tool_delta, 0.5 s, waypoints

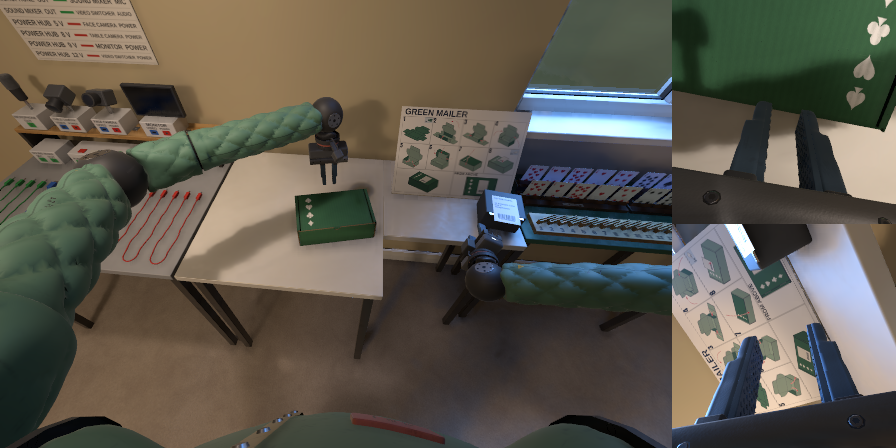R 401 648 498, 30 31 90, -30 93 -22, 35. L -23 606 681, 1 99 -11, -99 0 -12, 20. Base. Head 0 50. Camera 753, 0 77 64, 100 0 0

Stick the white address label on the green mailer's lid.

R601481565520491475500 L501500500500500500500 B500500500
